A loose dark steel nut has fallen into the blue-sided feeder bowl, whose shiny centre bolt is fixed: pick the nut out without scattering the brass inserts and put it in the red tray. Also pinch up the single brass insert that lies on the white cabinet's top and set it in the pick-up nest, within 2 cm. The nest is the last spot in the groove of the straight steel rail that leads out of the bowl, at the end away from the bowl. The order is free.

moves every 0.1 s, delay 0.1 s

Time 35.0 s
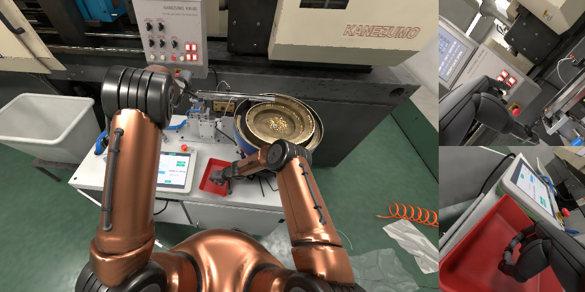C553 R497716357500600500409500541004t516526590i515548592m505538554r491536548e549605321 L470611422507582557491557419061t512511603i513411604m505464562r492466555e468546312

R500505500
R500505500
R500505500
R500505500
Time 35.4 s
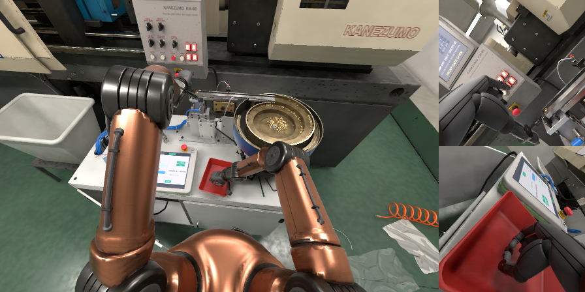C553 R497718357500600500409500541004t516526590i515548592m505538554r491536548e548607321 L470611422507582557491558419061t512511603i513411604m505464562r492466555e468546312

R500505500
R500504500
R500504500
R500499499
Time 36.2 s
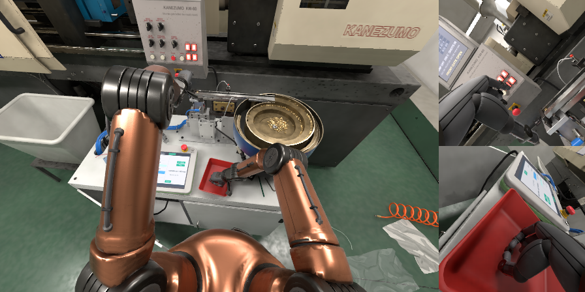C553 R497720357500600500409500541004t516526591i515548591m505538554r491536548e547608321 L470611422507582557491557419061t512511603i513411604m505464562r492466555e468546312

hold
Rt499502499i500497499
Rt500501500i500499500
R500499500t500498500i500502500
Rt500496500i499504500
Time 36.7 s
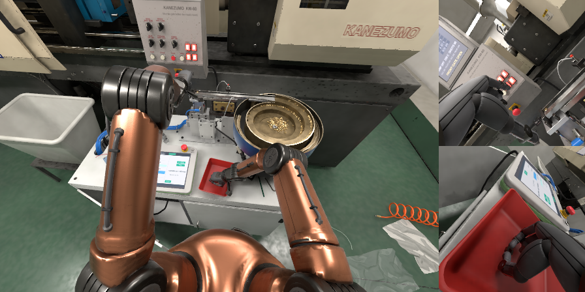C553 R497720357500600500409500541005t515525591i515549592m505538554r491536548e547608321 L470611422507582557491558419061t512511603i513411604m505464562r492466555e468546312

Rt500492500i499510500m500500501r500499501
Rt499494500i499509500m500499504r500499504
Rt499498500m500500505r500499504
Rt499501500i500502500m500500505r500499505
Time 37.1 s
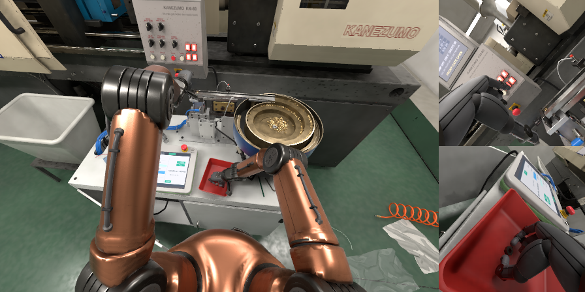C553 R497720357500600500409500541017t515518591i514558592m505537557r491535550e547608321 L470611422507582557491558419061t512511603i513411604m505464562r492466555e468546312

Rm500500504r500499504
Rm500499503
Rr500500502
hold
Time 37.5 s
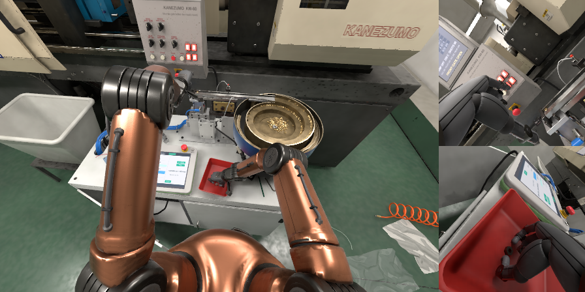C553 R497720357500600500409500541015t514520591i514559592m505536562r492534555e547608321 L470611422507582557491558419061t512511603i513411604m505464562r492466555e468546312

hold
R500489499t499492500i499509500
R501480499500500501500t498486506i498519509
R501479498502500506500t499482512i498526513
R501483497504500511500t499479511i500521509e536503496
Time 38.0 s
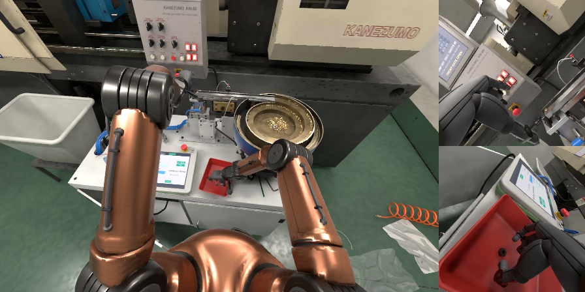C553 R497714357499600501409498541032t513510595i512573599m505536562r492534556e549605321 L470611422507582557491558419061t512511603i513411604m505464562r492466555e469546312

R502485498506500514500t502483506e531504495
R501485498507500515500t500491502e525505495
R501486498507500516500t500497500e523506494
R502485498506500516500t499499500e522505493
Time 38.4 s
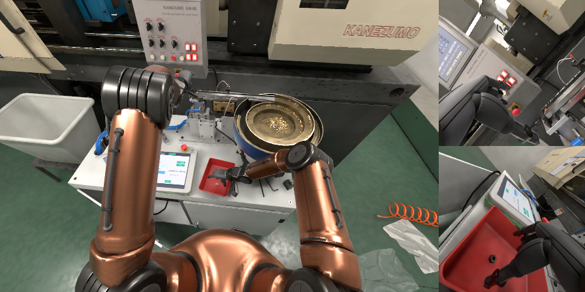C553 R497706357475596512412473540059t513491604i513589604m505536562r492534556e566606318 L470611422507582557491557419061t512511603i513411604m505464562r492466555e469546312

R502483497506500516500
R502481496507500516500
R503476493506500515500
R505470488505500513500
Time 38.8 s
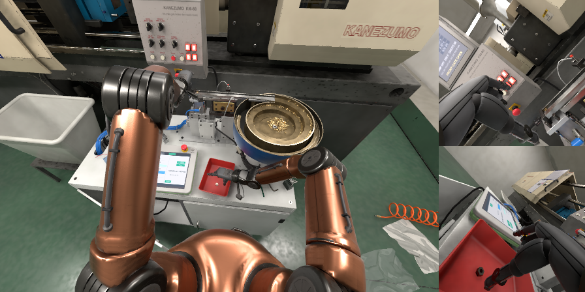C553 R498697355454586521422449536060t513490603i513589604m505536562r492534556e575608315 L470611422507582557491557419061t512511603i513411604m505464562r492466555e468546312

R508465482504500508500
R510462478502500504500
R510462477
R509466478
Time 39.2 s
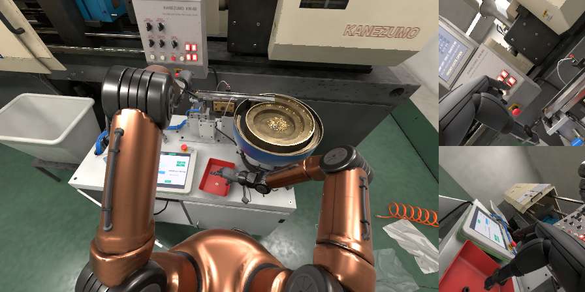C553 R501683348448582525426442534060t513490603i513589604m505536562r492534556e583601312 L470611422507582557491558419061t512511603i513411604m505464562r492466555e468546312

R506472482
R505480487
R503489493
hold
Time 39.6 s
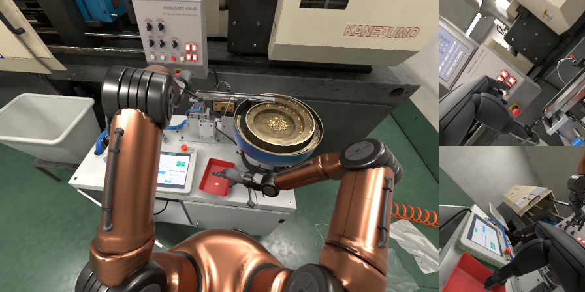C553 R504673341448582525425442534060t513490603i513589604m505536562r492534556e590590308 L470611422507582557491558419061t512511603i513411604m505464562r492466555e468546312

R499500500499500500500
hold
hold
hold
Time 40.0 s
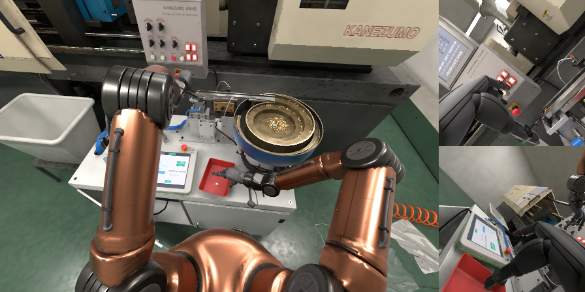C553 R504672341448582524425443534060t513490603i513589604m505536562r492534556e590589307 L470611422507582557491557419061t512511603i513411604m505464562r492466555e468546312

hold
hold
hold
hold
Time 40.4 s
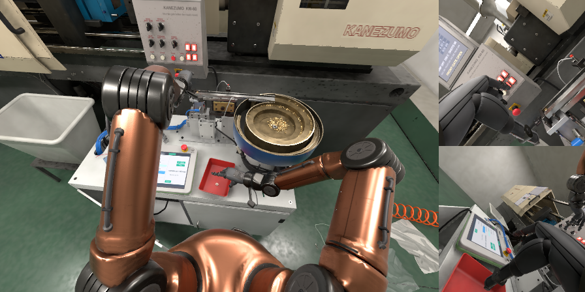C553 R504672341448582524425443534060t513490603i513589604m505536562r492534556e590589308 L470611422507582557491558419061t512511603i513411604m505464562r492466555e468546312

hold
hold
hold
hold
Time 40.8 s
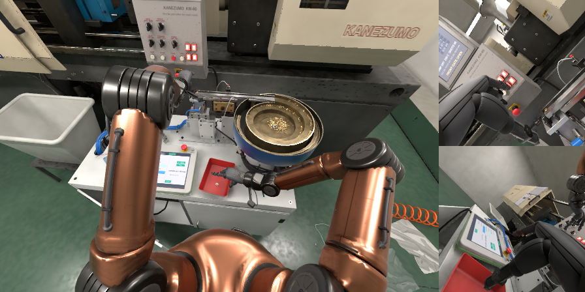C553 R504672341448582524425443534060t513490603i513589604m505536562r492534556e590589308 L470611422507582557491558419061t512511603i513411604m505464562r492466555e468546312

done
